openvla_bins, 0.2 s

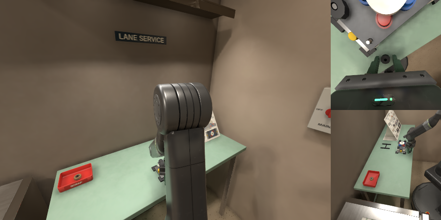R 27 380 671, 0 93 36, 100 1 -3, 38. Base. Camera 606, 0 -94 -35

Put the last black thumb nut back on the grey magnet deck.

128 128 129 128 128 128 0 128 128 128
